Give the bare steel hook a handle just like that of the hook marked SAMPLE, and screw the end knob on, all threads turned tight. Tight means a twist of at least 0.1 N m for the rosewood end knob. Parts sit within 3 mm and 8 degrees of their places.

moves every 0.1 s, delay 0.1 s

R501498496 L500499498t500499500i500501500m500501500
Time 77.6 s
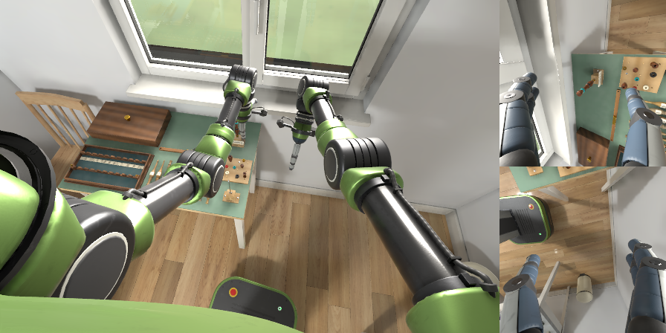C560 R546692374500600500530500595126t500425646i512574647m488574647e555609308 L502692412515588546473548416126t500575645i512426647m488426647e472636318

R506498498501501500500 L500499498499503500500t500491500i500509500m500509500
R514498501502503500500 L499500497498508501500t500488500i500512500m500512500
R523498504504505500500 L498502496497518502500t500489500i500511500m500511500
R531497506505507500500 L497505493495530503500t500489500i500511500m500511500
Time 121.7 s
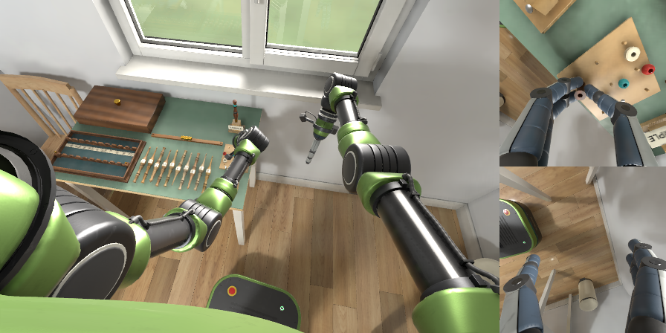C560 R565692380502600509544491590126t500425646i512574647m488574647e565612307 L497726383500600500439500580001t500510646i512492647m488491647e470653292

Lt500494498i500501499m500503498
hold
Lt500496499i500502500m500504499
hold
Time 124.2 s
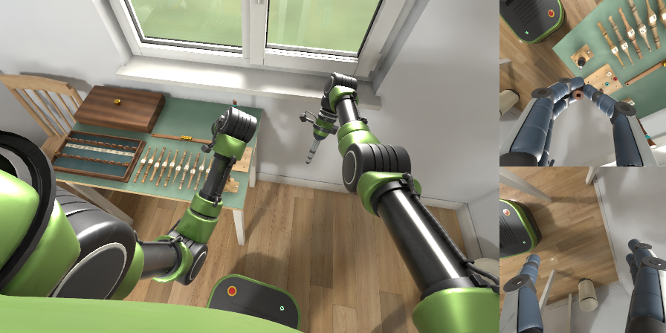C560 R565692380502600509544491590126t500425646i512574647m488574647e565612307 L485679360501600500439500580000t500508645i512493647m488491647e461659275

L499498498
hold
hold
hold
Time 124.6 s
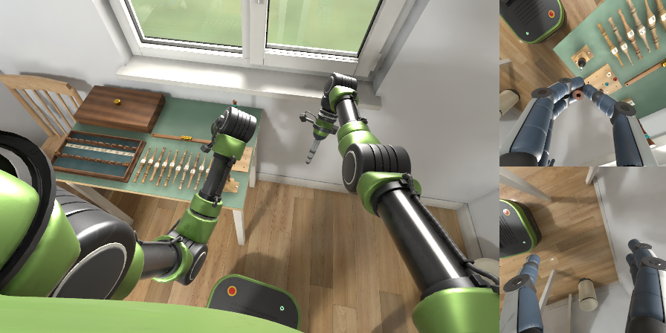C560 R565692380502600509544491590126t500425646i512574647m488574647e565612307 L485678359501600500439500580000t500508645i512493647m488491647e461659275

L497503496499500499500
L494507494t500497499i500502499m500505498
L490511491499500498500
L489512491499500497500
L491511493
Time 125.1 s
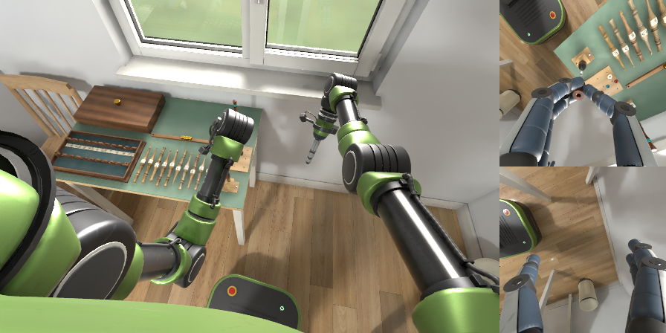C560 R565692380502600509544491590126t500425646i512574647m488574647e565612307 L484680358501600499439502580000t500508646i512493647m488491647e460659273

L495509496
L498507498
L500507498
L500505498
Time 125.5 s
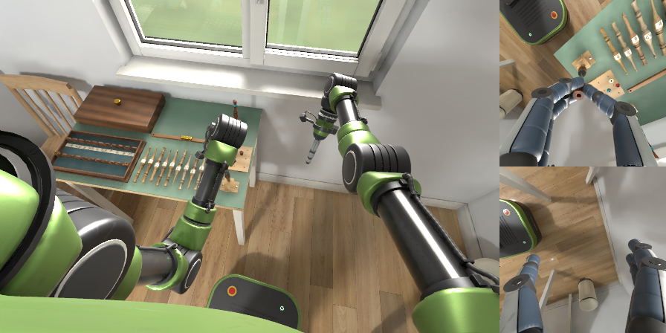C560 R565692380502600509544491590126t500425646i512574647m488574647e565612307 L482683357504600498440504580000t500508646i512493647m488491647e458660270

L500503499
L500501499
hold
hold
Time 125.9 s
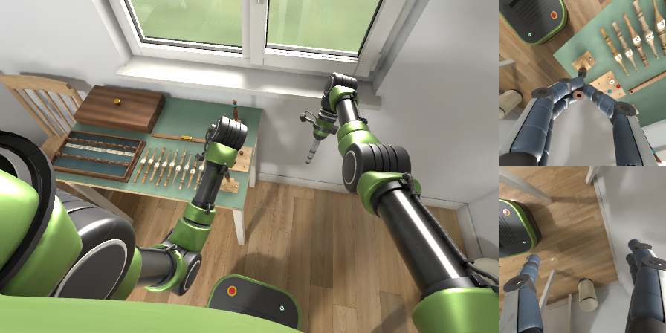C560 R565692380502600509544491590126t500425646i512574647m488574647e565612307 L481685356504600498440504580000t500508646i512494647m488491647e458660269

L500505499
L501511499501500501500
L501520499501500502500
L501525499501500503500
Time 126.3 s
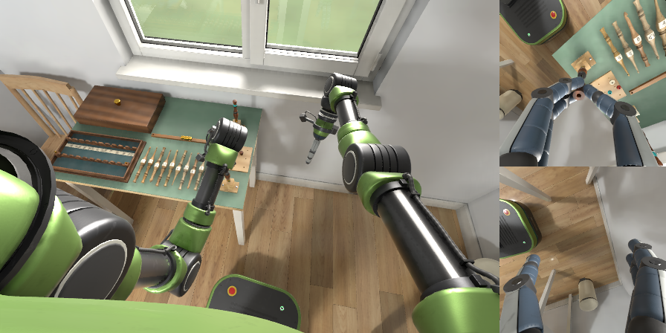C560 R565692380502600509544491590126t500425646i512574647m488574647e565612307 L481687356503600499439503580000t500509646i512494647m488491647e458660269

L501524500501500503500
L501520500
L501514499501500501500
L500509499
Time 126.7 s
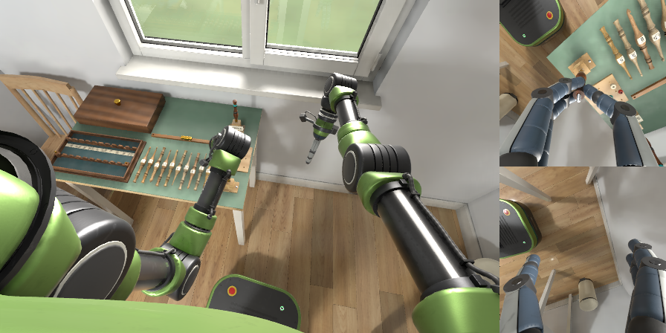C560 R565692380502600509544491590126t500425646i512574647m488574647e565612307 L482695357500600499439501580000t500509646i512494646m488491647e457660267

L500505499
L500502499t500498499i500501500m500504499
Lt500499500i500501500m500501500
Lt500501500i500499500m500499500
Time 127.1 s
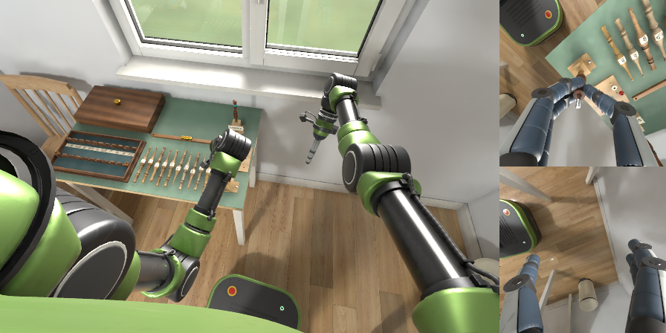C560 R565692380502600509544491590126t500425646i512574647m488574647e565612307 L482697357500600500439500580000t500509646i512494646m488491647e457660266

Lt500502500i500497500m500498500
Lt500504500i500496500m500496500
Lt500505500i500495500m500495500
Lt500511500i500486500m500487500
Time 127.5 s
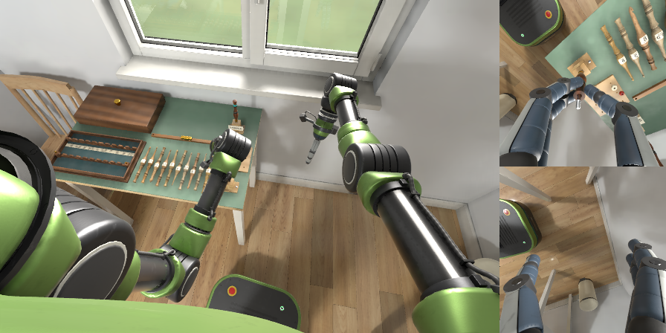C560 R565692380502600509544491590126t500425646i512574647m488574647e565612307 L482697357500600500439500580005t500512646i512491646m488488647e457660266

Li500488500m500491500
Li500491500
hold
hold
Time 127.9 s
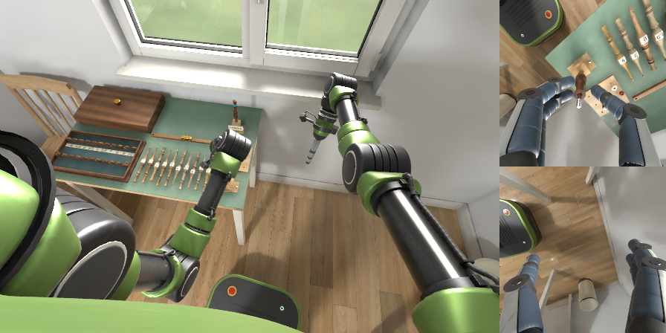C560 R565692380502600509544491590126t500425646i512574647m488574647e565612307 L482697357500600500439500580026t500522646i512479646m488479647e457660266

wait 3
L495498494
L488496489
L480495484
L474494485t500495499i500504500m500506499
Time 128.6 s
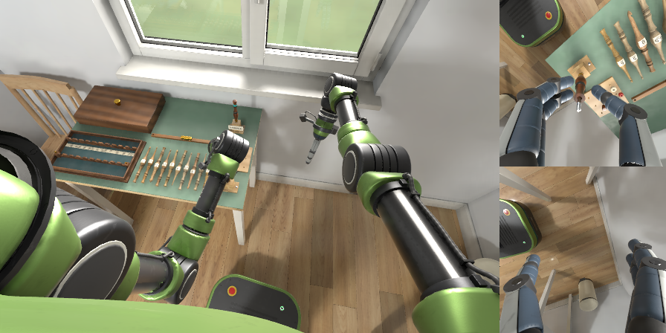C560 R565692380502600509544491590126t500425646i512574647m488574647e565612307 L480696355500600500439500580026t500522646i512479646m488479647e456661265

L469496498i500505500
L466499516t500495500
L471506536500499501500t500499500i500501500m500501500
L480512549t500497499i500502499m500502499
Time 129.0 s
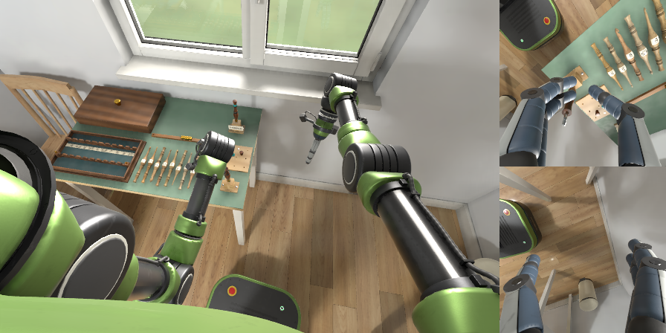C560 R565692380502600509544491590126t500425646i512574647m488574647e565612308 L470695356501600500439500580016t500517645i512483647m488484646e454661262

L496519555500498501500t500499500i500501500m500501500
L511524556500498500500t500497499i500502499m500502499
L526527554501497500500i500502500
L535528550t500501501i500501501m500500501
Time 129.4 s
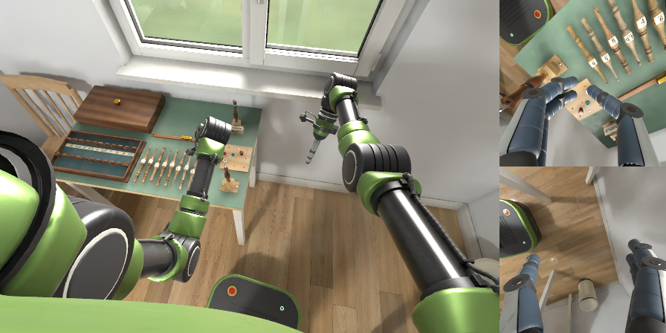C560 R565692380502600509544491590126t500425646i512574647m488574647e565612307 L468701371500600499438501579014t500515645i512484646m488485646e458659275

L538527546501498500500t500499500i500501500m500501500
L537525541501498500500
L530522533t500501500i500500501m500500501
L523519524i500499501m500499501
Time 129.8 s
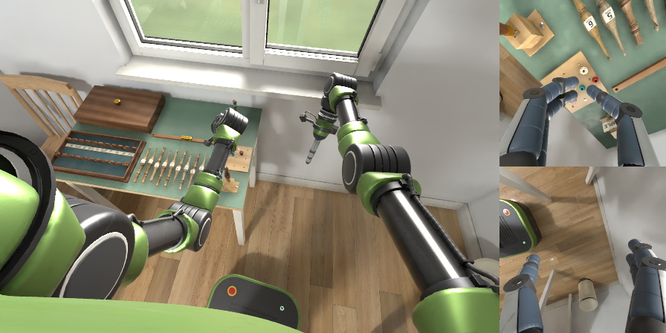C560 R565692380502600509544491590126t500425646i512574647m488574647e565612307 L479710387500600499436501577012t500514645i512486646m488486646e464654292

L513515513
L507511506
L503507501
L501505499
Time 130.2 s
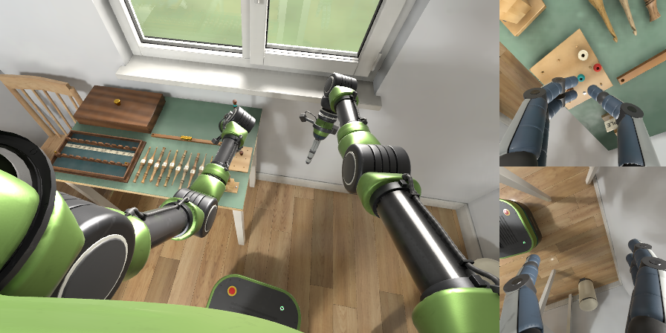C560 R565692380502600509544491590126t500425646i512574647m488574647e565612307 L485716394500600500435500576014t500516645i512485647m488485647e467650299

hold
L500501499
hold
hold
L500499499
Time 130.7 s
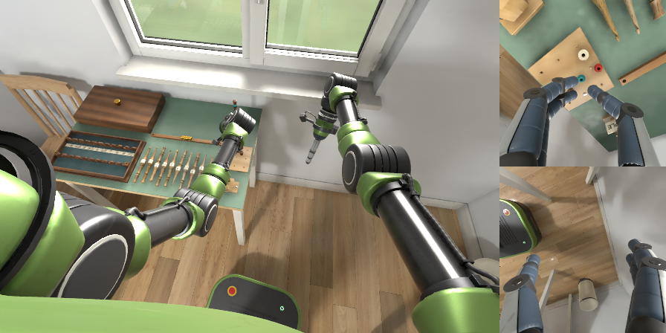C560 R565692380502600509544491590126t500425646i512574647m488574647e565612307 L485718394500600500435500576014t500516645i512485647m488485647e468650299

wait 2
L500507499
L500514499500499500500
L499521498
L499522498
L500519499
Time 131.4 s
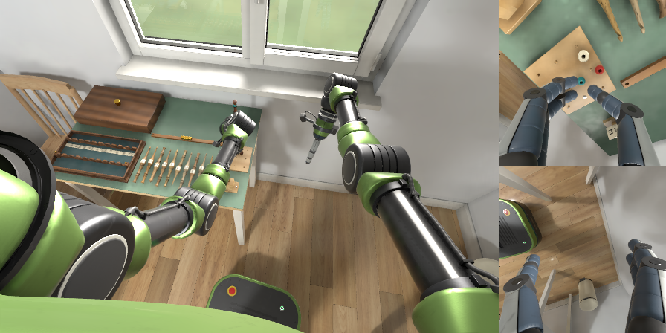C560 R565692380502600509544491590126t500425646i512574647m488574647e565612307 L485721394500600500435500576014t500516645i512485647m488485647e468650300

L500514499
L500508499
hold
L500502498
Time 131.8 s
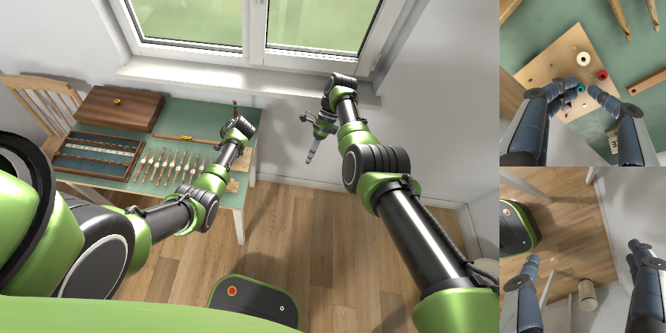C560 R565692380502600509544491590126t500425646i512574647m488574647e565612307 L485727394500600500435500576014t500516645i512485647m488485647e468649301

hold
hold
Lm500499500
Li500500499
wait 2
L500500498t500501501i500500501
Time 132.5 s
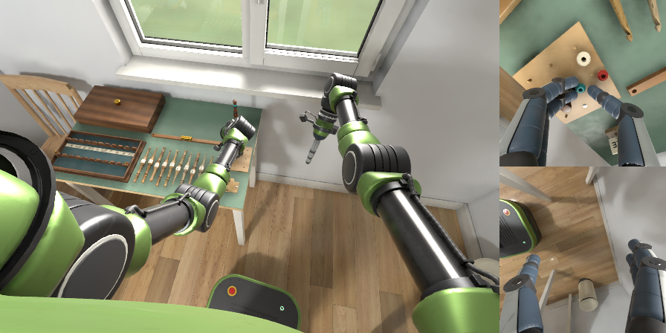C560 R565692380502600509544491590126t500425646i512574647m488574647e565612307 L485727394500600500435500576013t500516645i512485646m488486646e468649302

Lt500497501i500503501m500504501
hold
Lt500495500i500505500m500505500
Lt500494500i500506500m500506500
Lt500494500m500506500
Lt500499499i500501499m500502499
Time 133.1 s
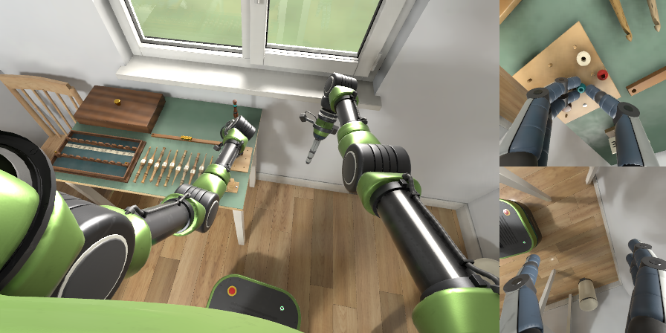C560 R565692380502600509544491590126t500425646i512574647m488574647e565612307 L485727394500600500435500576006t500512646i512489647m488489647e468649302

Lt500496498i500503498m500503498
hold
Lt500496498i500502499m500502499
hold
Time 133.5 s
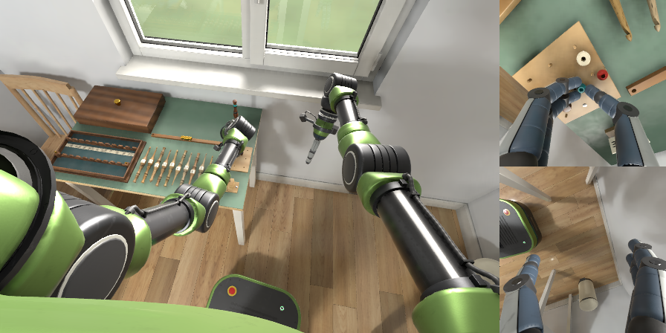C560 R565692380502600509544491590126t500425646i512574647m488574647e565612307 L485727394500600500435500576004t500512646i512490647m488490647e468649301

hold
L500495498
L499489498
L500477497
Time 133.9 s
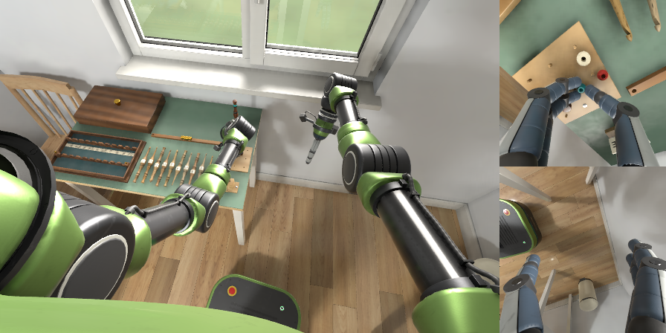C560 R565692380502600509544491590126t500425646i512574647m488574647e565612307 L485727394500600500435500576004t500511645i512490647m488490647e468649301

L500466493
L500454485
L500447476
L500443471
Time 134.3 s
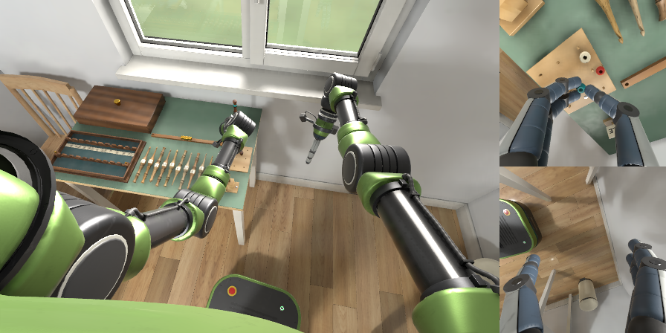C560 R565692380502600509544491590126t500425646i512574647m488574647e565612307 L485718392500600500435500576004t500511645i512489647m488490647e467651297

L500442467
L500443466
L500444464
L500448461
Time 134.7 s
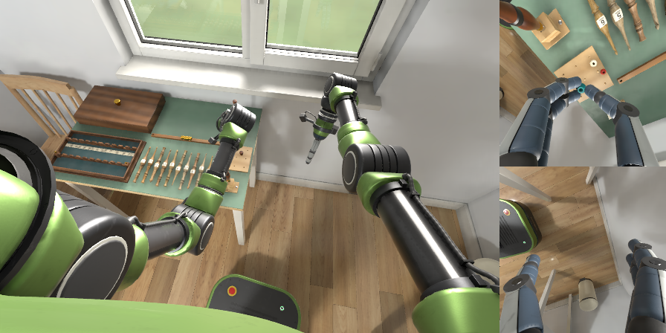C560 R565692380502600509544491590126t500425646i512574647m488574647e565612307 L485699383500600501435500576004t500511645i512489647m488490647e465655289

L500453458
L500465457
L501476460
L500488466
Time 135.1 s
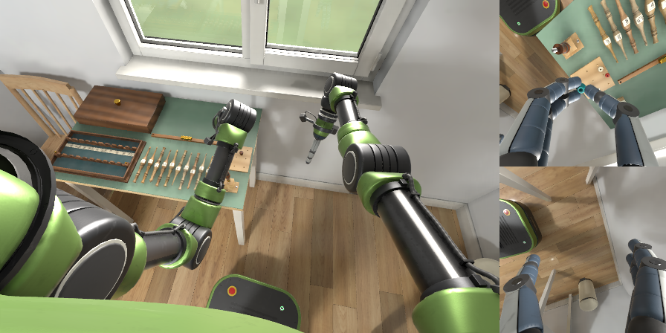C560 R565692380502600509544491590126t500425646i512574647m488574647e565612307 L485684370500600501435500576004t500511645i512489647m488490647e463657282

L500495474
L500498482
L500499488
L500499492500501500500
